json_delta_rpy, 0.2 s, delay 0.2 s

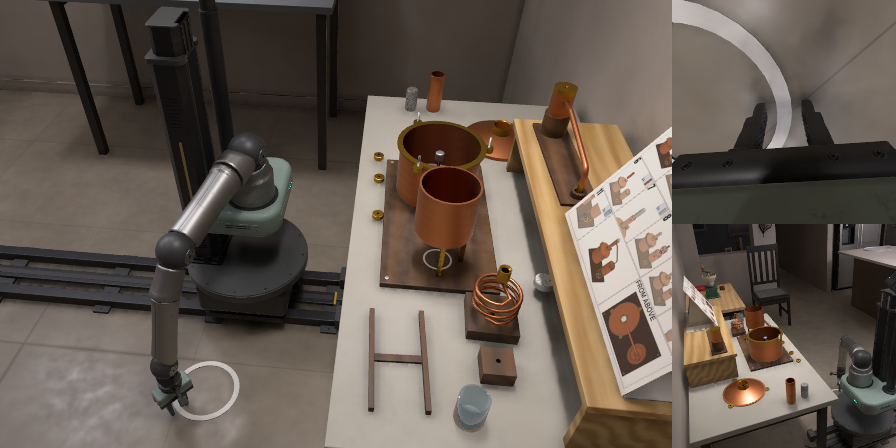R -133 -484 17, 0 0 -100, -64 -77 0, 38. Base. Camera 431 -1342 1596, -7 74 -67, 99 10 1

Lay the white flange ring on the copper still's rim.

{"arm": {"position": {"x": -0.1, "y": -0.3, "z": -3.0}}}
